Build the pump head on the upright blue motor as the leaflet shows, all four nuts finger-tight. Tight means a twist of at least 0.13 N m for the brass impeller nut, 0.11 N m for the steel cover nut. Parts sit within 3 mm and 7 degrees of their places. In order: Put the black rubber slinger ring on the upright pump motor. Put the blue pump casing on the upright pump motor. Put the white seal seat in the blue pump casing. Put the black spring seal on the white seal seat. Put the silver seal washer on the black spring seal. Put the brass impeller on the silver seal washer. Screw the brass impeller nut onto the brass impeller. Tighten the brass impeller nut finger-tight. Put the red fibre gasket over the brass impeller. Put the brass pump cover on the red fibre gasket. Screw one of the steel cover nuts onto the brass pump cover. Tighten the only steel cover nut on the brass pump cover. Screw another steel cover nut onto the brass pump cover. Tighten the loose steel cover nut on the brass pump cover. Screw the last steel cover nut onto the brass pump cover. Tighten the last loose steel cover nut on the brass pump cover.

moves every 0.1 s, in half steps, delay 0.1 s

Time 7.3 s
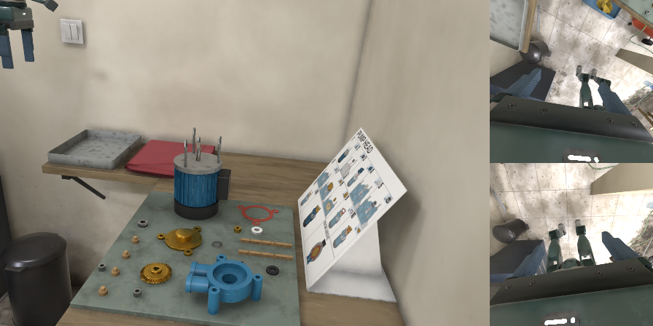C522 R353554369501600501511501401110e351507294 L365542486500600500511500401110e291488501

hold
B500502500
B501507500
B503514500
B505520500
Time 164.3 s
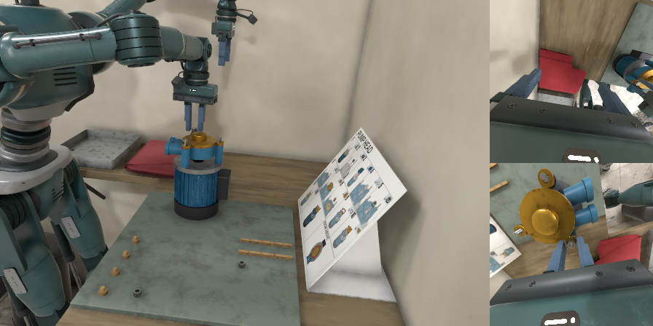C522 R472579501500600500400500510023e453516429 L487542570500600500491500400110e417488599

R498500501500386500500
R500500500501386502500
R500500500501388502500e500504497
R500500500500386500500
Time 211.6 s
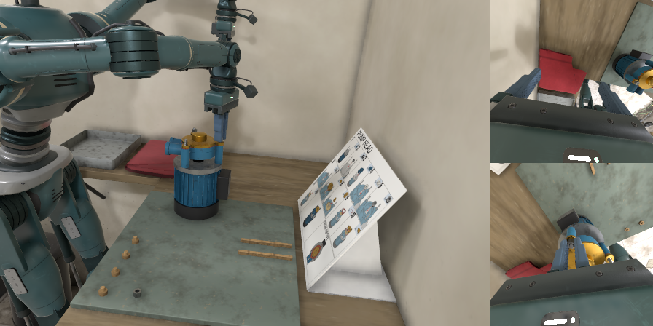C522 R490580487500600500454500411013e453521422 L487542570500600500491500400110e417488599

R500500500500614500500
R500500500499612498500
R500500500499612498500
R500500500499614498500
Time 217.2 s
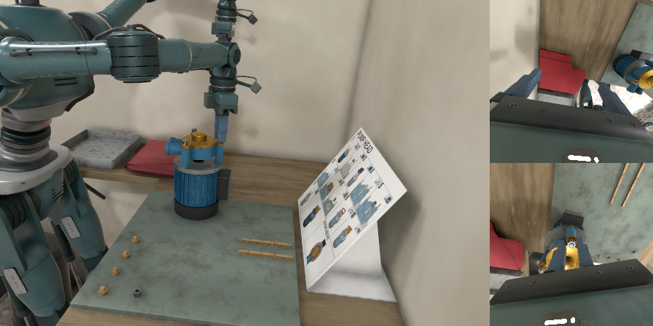C522 R490580487500600500540500408017e453523422 L487542570500600500491500400110e417488599

hold
R500500500500508500500
R500500500500546500494
R500500500500588500500
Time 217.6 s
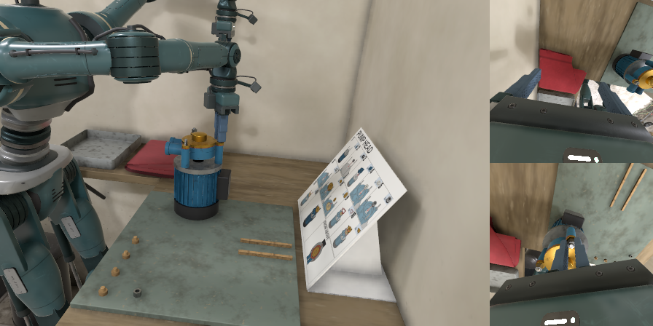C522 R490580487500600500538500408013e453523421 L487542570500600500491500400110e417488599

R500500500500608500500e497486500
R500500500500612500500
R500500500499612498500
R500500500499612498500
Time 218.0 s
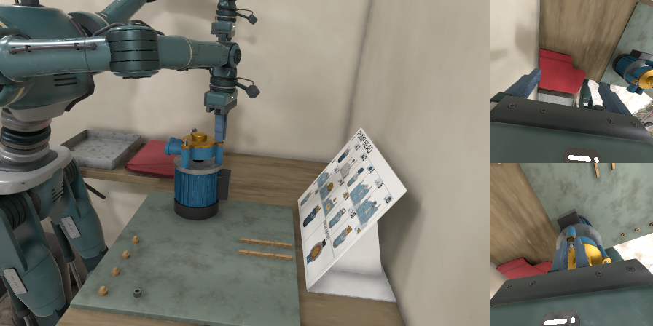C522 R490580487500600500464500407013e453521422 L487542570500600500491500400110e417488599

R500500500499614498500
R500500500499614498500
R500500500499612498500
R500500500499612498500
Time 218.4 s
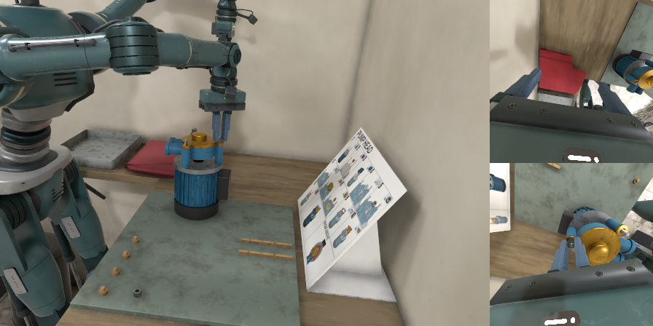C522 R490580487500600500407500463013e453519422 L487542570500600500491500400110e417488599

R500500500499614498500e497484502
R500500500499612498500
R500500500499614498500
R500500500499614498500
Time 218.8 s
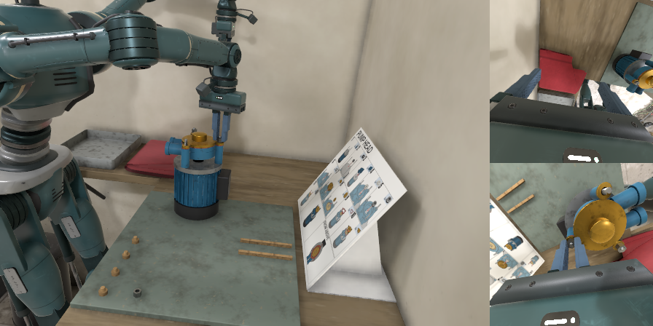C522 R490580487500600500409500542013e452517423 L487542570500600500491500400110e417487599

R500500500499612498500
R500500500499612498500
R500500500499612498500e495480506
R500500500499612498500
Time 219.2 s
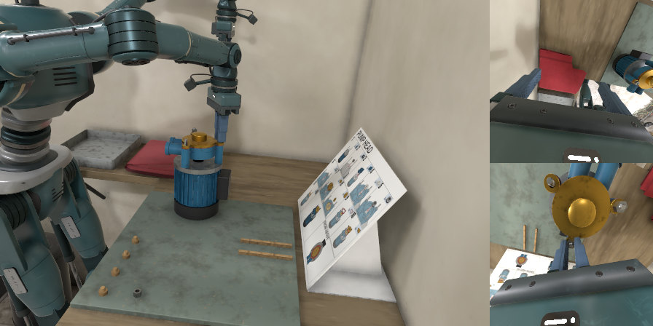C522 R490580487500600500469500595013e452515423 L487542570500600500491500400110e417488599

R502500499499598498500
R502500499499582498500
R502500499499562498500
R500500500499548498500
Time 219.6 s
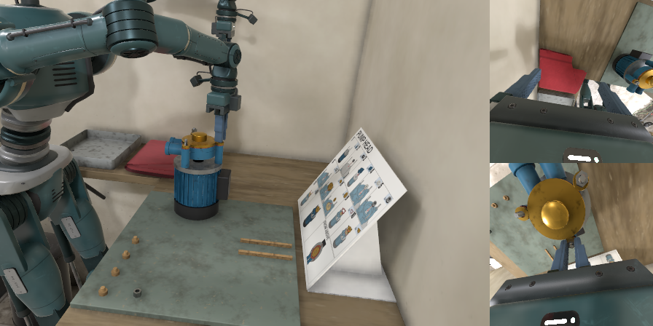C522 R490580487500600500534500594013e451511424 L486542570500600500491500400110e417488599

R500500500499538498500
R500500500500528500500
R500500500500516500500
hold
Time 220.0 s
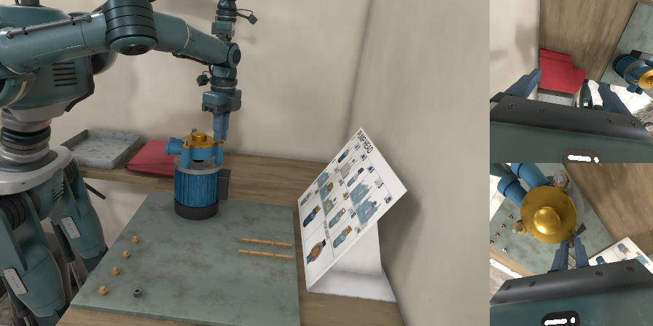C522 R490580487500600500555500584013e451510425 L487542570500600500491500400110e417488599

hold
R500500500500502500511
hold
hold
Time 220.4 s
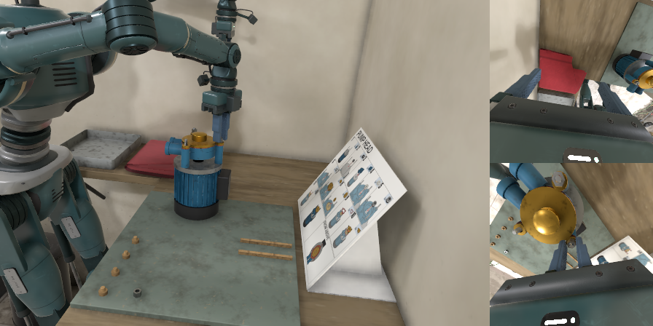C522 R490580487500600500556500583023e451510425 L487542570500600500491500400110e417488599

hold
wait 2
R500478497
R497460490500496500503
R485456459500476500500
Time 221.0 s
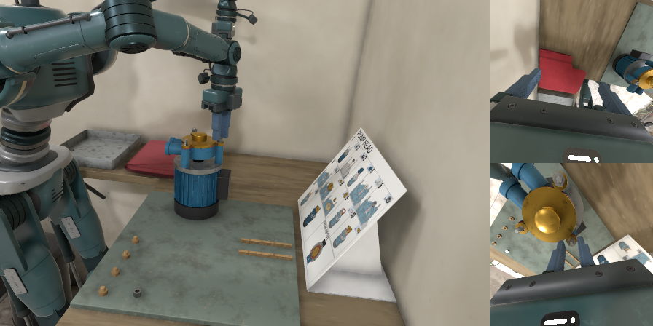C522 R490577486500600500556500583025e450509425 L487542570500600500491500400110e417488599

R472470424498454501500
R463488396500438503500
R458506385501430502500
R457526383501426502500e458512382
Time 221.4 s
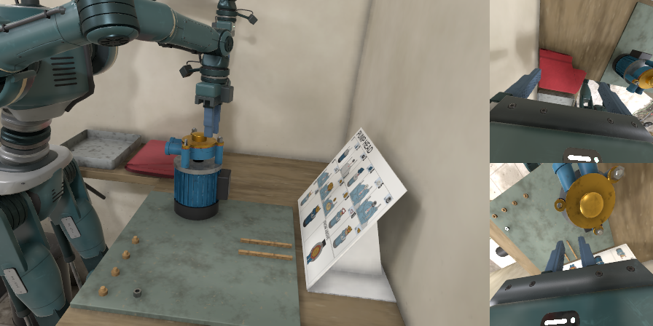C522 R484572470500600500525500597027e447505410 L487542570500600500491500400110e417488599

R455542384500424500500e454520393
R457558390498424501500
R460568395500424503500
R462572397500424503500
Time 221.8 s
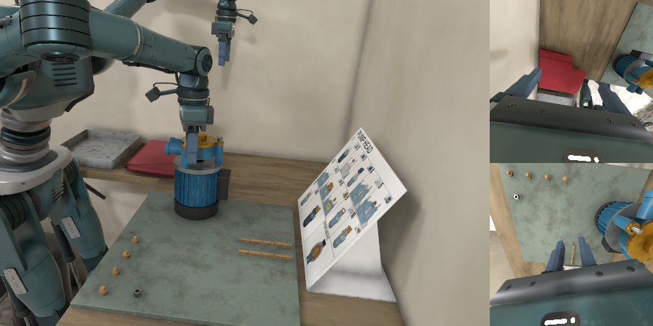C522 R475582446501600500471500596027e437510386 L486542570500600500491500400110e417488599

R462574397501426502500
R461572400500426500500
R461572400500426500500e433536440
R463572398500426500500e427530444
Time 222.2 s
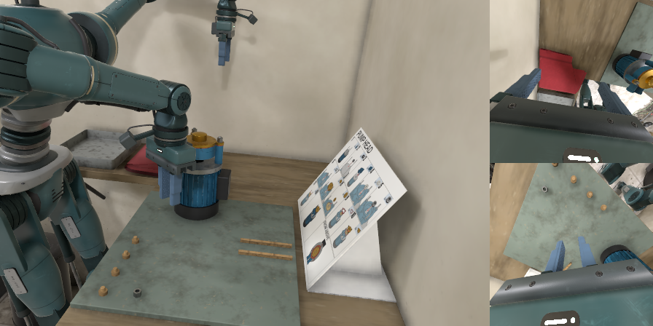C522 R467597424500600500425500567027e424520370 L487542570500600500491500400110e417488599

R464572400500426500500e427534452
R464568407500430500500e432532461
R470562422500440500500e444532471
R479554448498460501500e465532483 Le498500501
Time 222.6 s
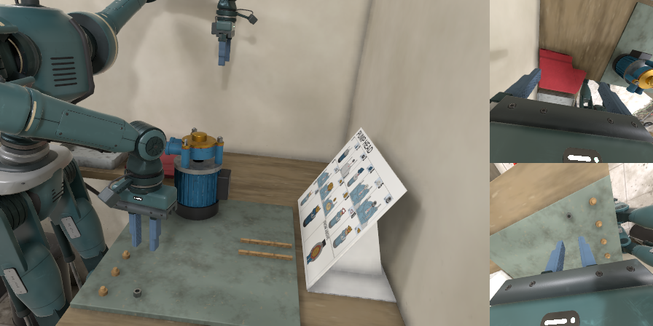C522 R460612404501600500402500522027e409527359 L486542570500600500491500400110e417488599

R488546469498478501500
R496536488
R499524496500498500500
R500516500
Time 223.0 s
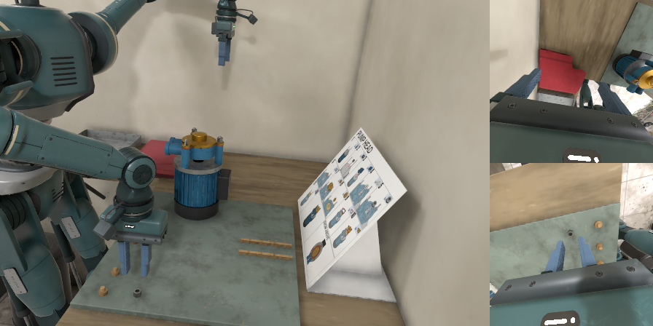C522 R458621398500600500400500508027e405532357 L487542570500600500491500400110e417488599

R500508500
R500504500
hold
hold
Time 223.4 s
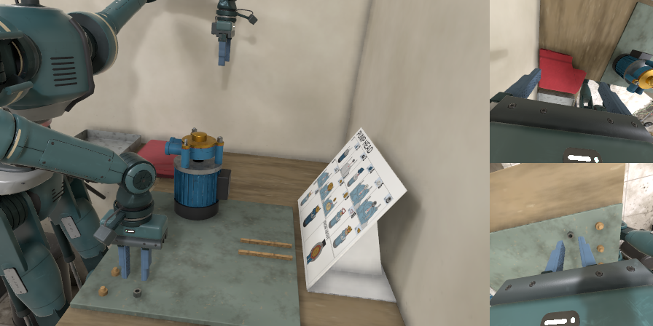C522 R458623398500600500400500508027e406532357 L487542570500600500491500400110e417488599

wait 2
R501516502
R503532500500502500500
R503544500
R502544499500502500500
R500534500
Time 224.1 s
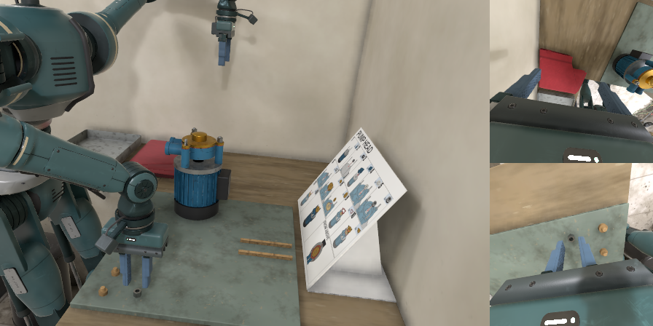C522 R458628398500600500400500508027e408535358 L487542570500600500491500400110e417488599

R500520500
R500510500
hold
hold
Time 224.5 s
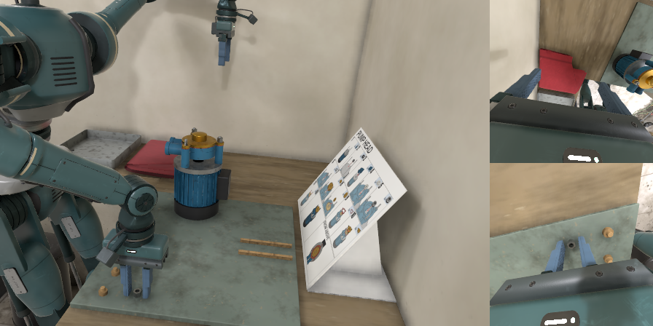C522 R458634398500600500400500509027e410537359 L487542570500600500491500400110e417488599

hold
R500498500500500500482
hold
hold
hold
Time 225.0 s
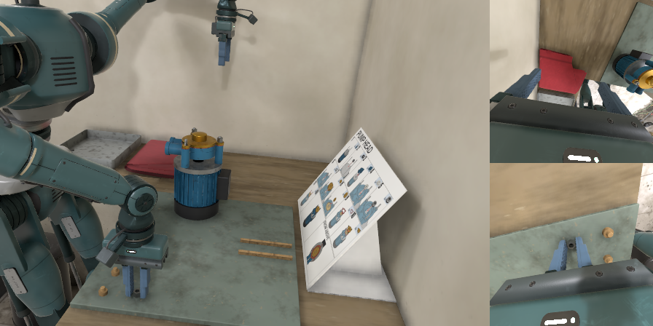C522 R458633398500600500400500509014e410537359 L487542570500600500491500400110e417488599

hold
R500500500500500500494
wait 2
R502482503
R501460509500496500500
R503438525500476500500
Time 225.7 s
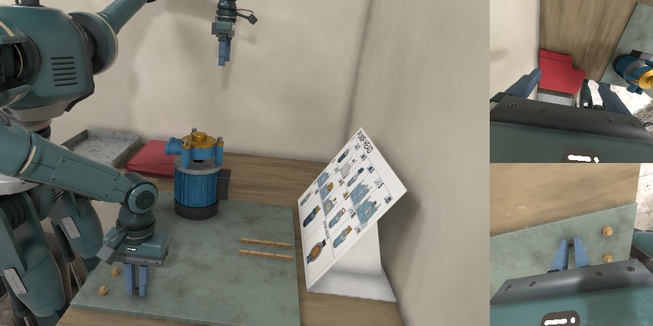C522 R458631399500600500400500509013e410536359 L487542570500600500491500400110e417488599

R506426545500452500500e510470503
R511418566501430502500e528464514
R513416582501416502500e541464522
R513414589501410502500e550464531
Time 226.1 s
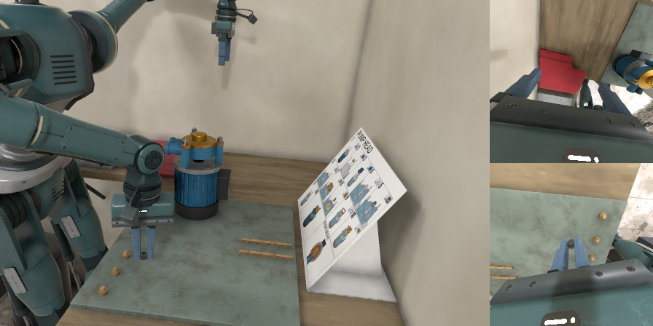C522 R460615410500600500405500470013e411530360 L487542570500600500491500400110e417487599

R513414589500410500500e550462535
R515414588500410500500e552456541
R513414589501408502500
R515414591501408502500
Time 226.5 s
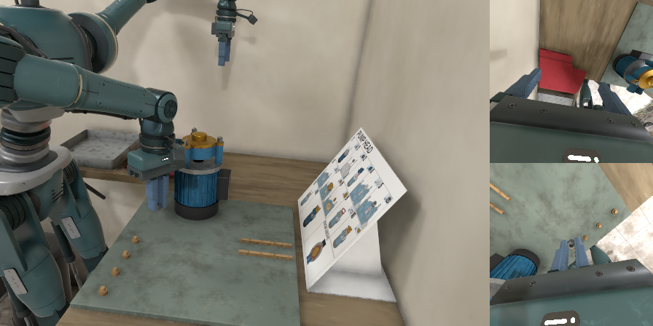C522 R463597428500600500443500418013e421522367 L486542570500600500491500400110e417488599

R516414590501408502500
R515416588501410502500
R516418593502408499500e547460567
R516432600502408499500e548466576
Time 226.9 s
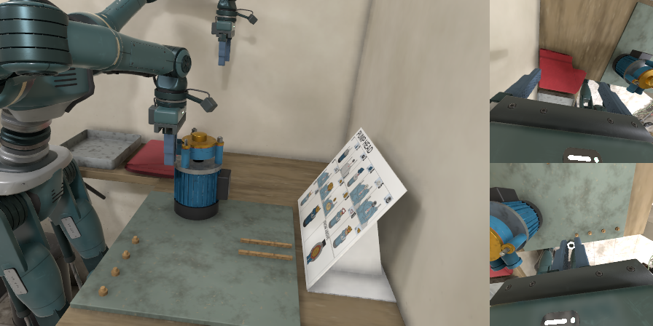C522 R465579447500600500506500400013e432514379 L487542570500600500491500400110e417488599

R515450605500408500500e551476587
R514474597501420502500
R513492582501434502500
R509502560502452499500
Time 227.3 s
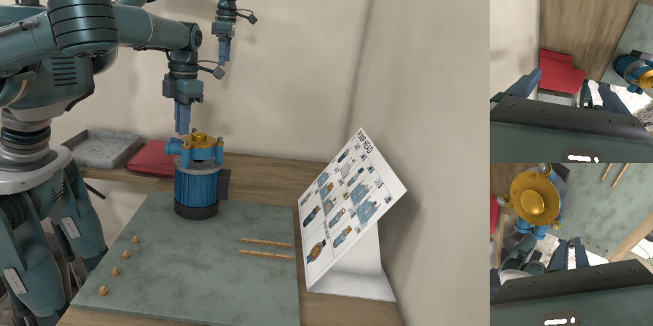C522 R468570468499600500562500422013e442509396 L487542570500600500491500400110e417488599

R505506541502466499500
R504510522502482499500
R503512510
R501512504
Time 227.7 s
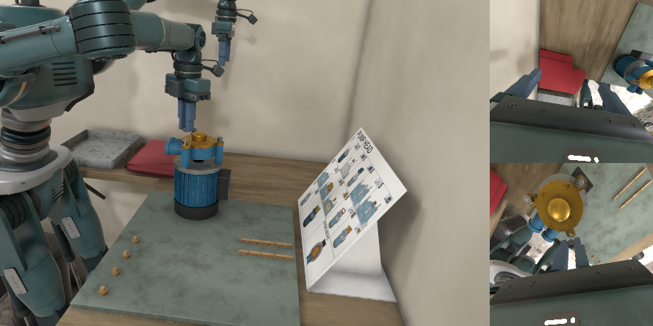C522 R470571476500600500578500437013e447511404 L487542570500600500491500400110e417488599

R501510502
hold
hold
hold
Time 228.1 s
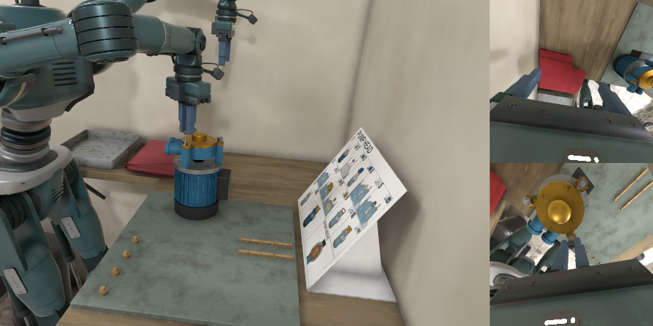C522 R470573476500600500577500437013e447512404 L487542570500600500491500400110e417488599

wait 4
R500502500
R500506500
R497510500
R497510500
R500510500
R500510500
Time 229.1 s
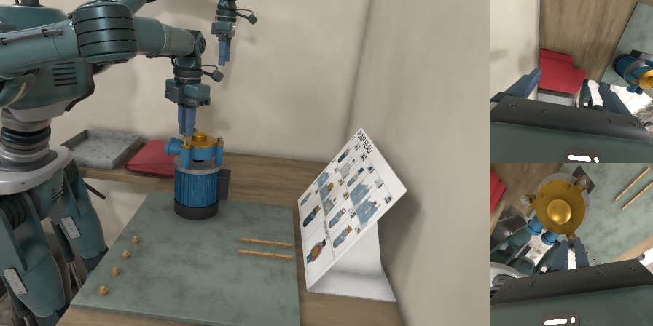C522 R469574476500600500577500437013e447513404 L487542570500600500491500400110e417488599

R500510500
R500510500
R500510500
R500510500
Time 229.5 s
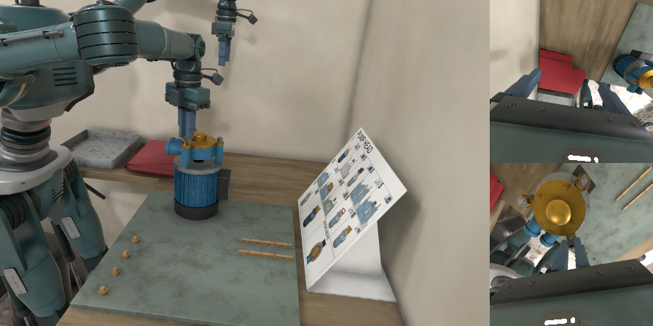C522 R470576476500600500577500437013e448514404 L487542570500600500491500400110e417488599

R500510500
R500510500
R500508500
hold
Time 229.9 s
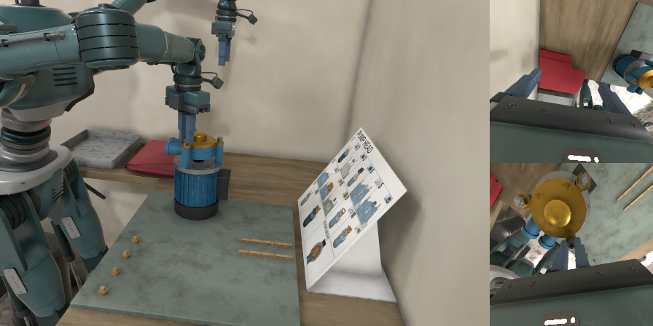C522 R470579476500600500577500437013e448515404 L487542570500600500491500400110e417488599

hold
R500502500500546500500e498488504
R500502500499594498500
R500502500499616498500
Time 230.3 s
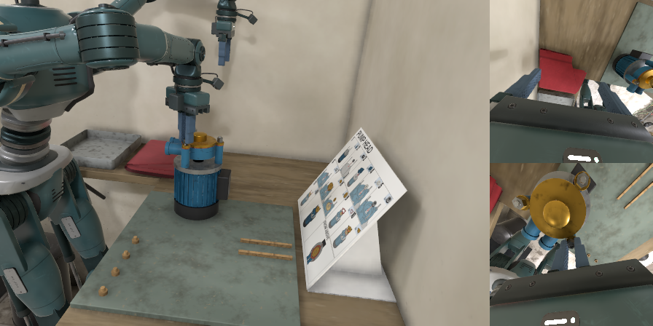C522 R470579476500600500570500428013e448514405 L486542570500600500491500400110e417488599

R500502500500618500500
R500502500500616500500e496480505
R500502500500618500500
R500502500499618498500
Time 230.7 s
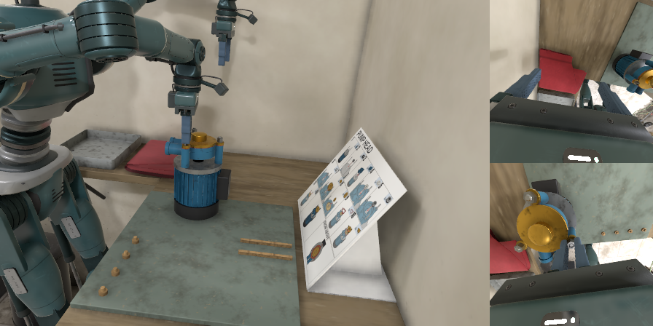C522 R470579476500600500493500400013e447511405 L487542570500600500491500400110e417488599

R500502500499618498500
R500502500499618498500e494476509
R500500500500614500500
R500500500500586500500
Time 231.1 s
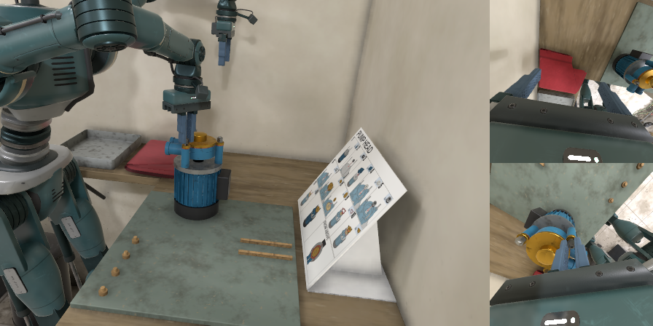C522 R469579476500600500420500440013e446506407 L487542570500600500491500400110e417488599

R500500500500558500500
R500500500500542500500
R500500500499538498500
R500500500499538498500
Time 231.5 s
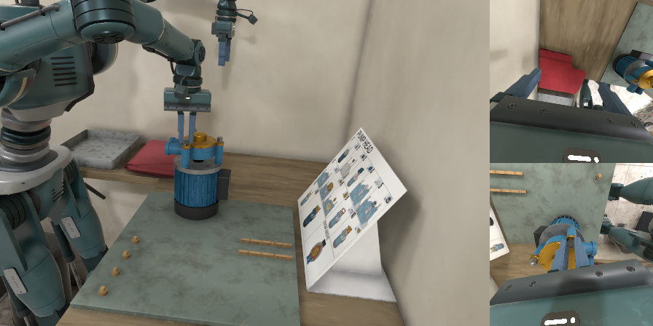C522 R469579476500600500402500481013e445504408 L487542570500600500491500400110e417488599

R500500500500544500500e496486508
R500500500500570500500
R500500500499598498500
R502500499499614498500
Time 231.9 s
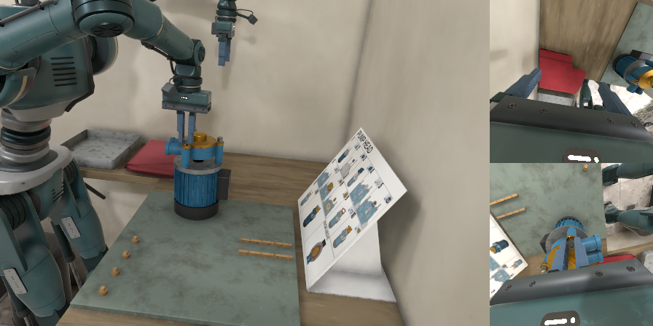C522 R469579476500600500402500522013e445501409 L486542570500600500491500400110e417488599

R502500499499618498500e490470517
R502500499499618498500
R502500499499618498500
R502500499499618498500e487468522
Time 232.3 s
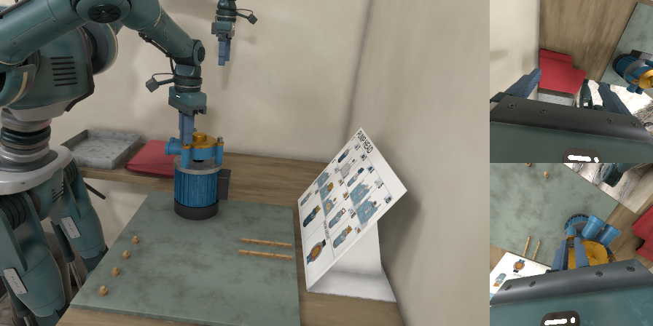C522 R469579476500600500450500587013e443496412 L486542570500600500491500400110e417488599

R502500499499616498500
R502500499499618498500
R503498498499618498500
R503498498497618500500e480464534
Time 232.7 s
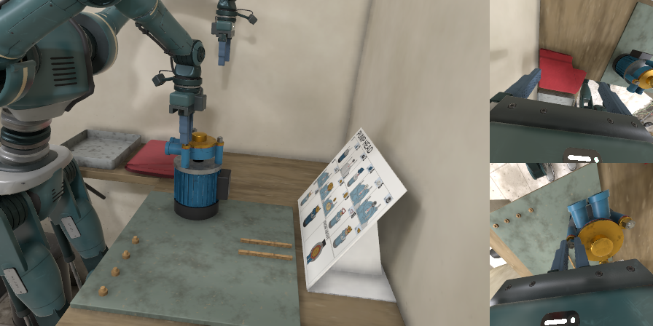C522 R469579476500600501532499595013e440490416 L486542570500600500491500400110e417488599

R503498498497616500500
R503498498499604498500
R503498498499588498500
R503498498499554498500
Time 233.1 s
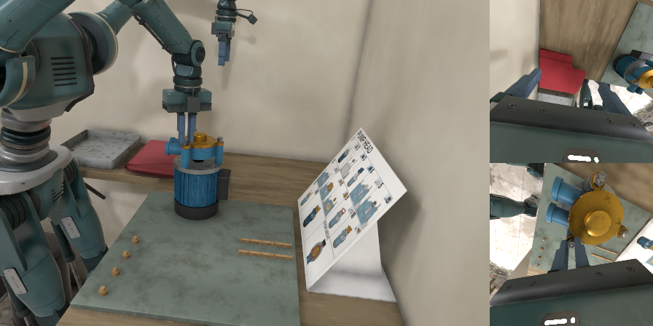C522 R469579476500600501591500542013e436483422 L486542570500600500491500400110e417488599

hold
hold
R503498498497500500500
hold
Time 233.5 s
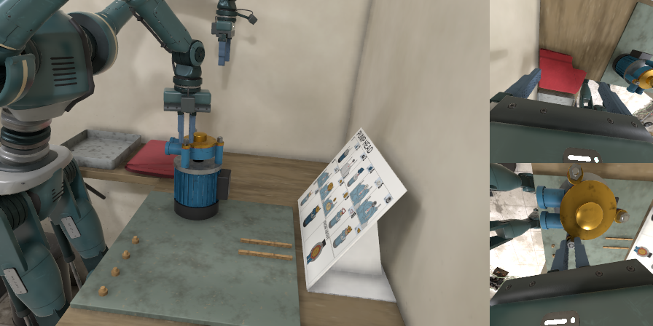C522 R469579476500600501598500519013e435482425 L486542570500600500491500400110e417488599

hold
R500500500500500500500
hold
hold
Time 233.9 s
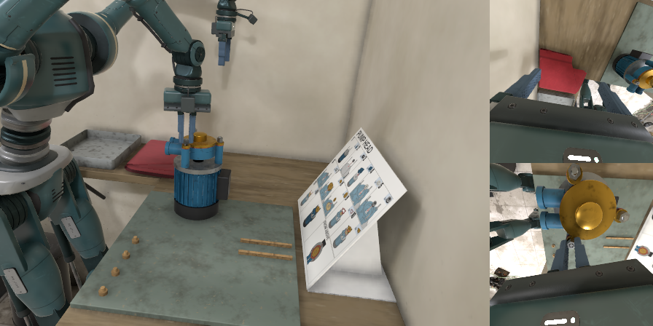C522 R469579476500600501598500518013e435482425 L486542570500600500491500400110e417488599

hold
R500500500500498500510
hold
hold
R500500500
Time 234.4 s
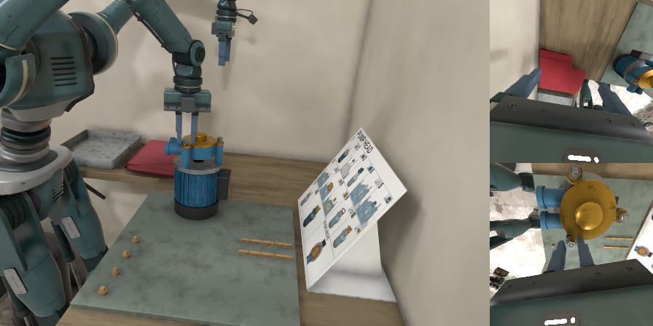C522 R469579476500600500598500518023e435482425 L487542570500600500491500400110e417488599

R500500500500498500500
R502500499500462500500
R502498499500418500500
R502500499500392500500
R502500499500388500500
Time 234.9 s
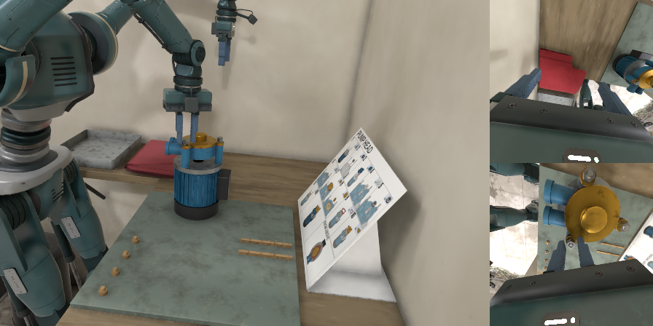C522 R469579476500600500589500545023e437484422 L486542570500600500491500400110e417488599

R500500500500388500500
R500500500500388500500
R499502498500386500500
R499500498500388500500
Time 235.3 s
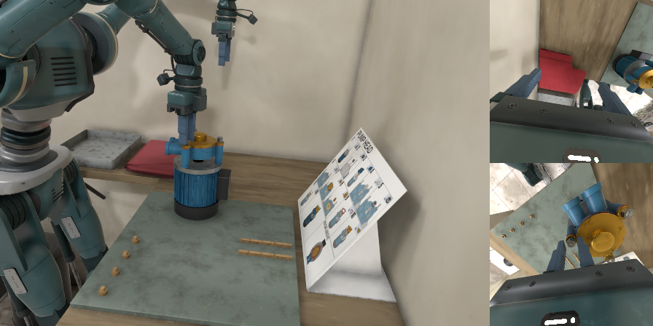C522 R470579476500600500528500596023e440490416 L487542570500600500491500400110e417488599

R500500500501386502500e510524483
R498500501501386502500
R500500500500386500500
R500502500500386500500
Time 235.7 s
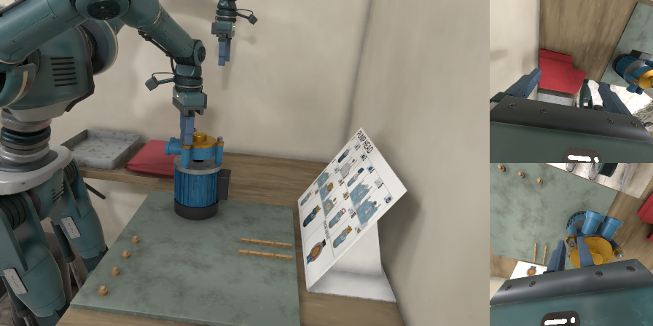C522 R469579476500600500450500586023e443496411 L487542570500600500491500400110e417488599

R500502500500386500500
R500500500501388502500
R498500501501388502500e507520492
R501500502500386500500
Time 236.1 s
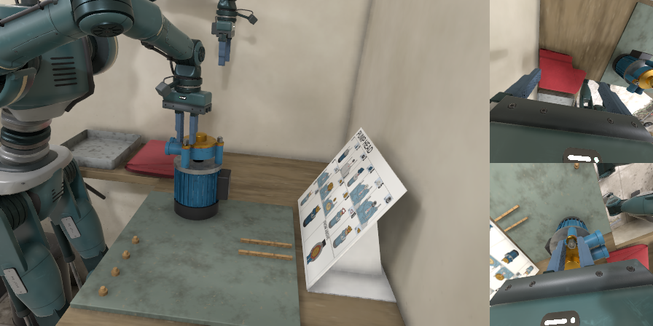C522 R469579476500600500402500522023e445503408 L487542570500600500491500400110e417488599

R500500500500386500500
R500500500501388502500
R500500500501388502500
R500500500500388500500e504516499
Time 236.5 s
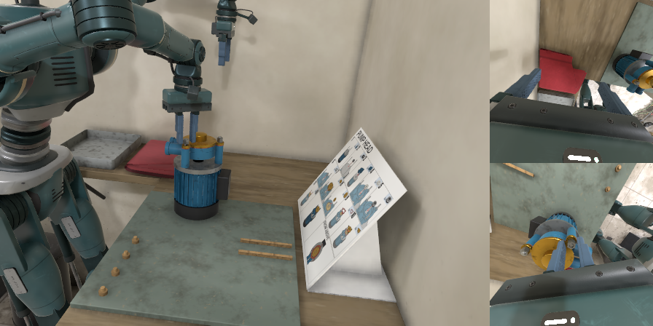C522 R469579476500600500418500443023e446507406 L487542570500600500491500400110e417488599

R500500500500386500500
R498500501500386500500
R500502500501386502500
R500500500500388500500e504512502
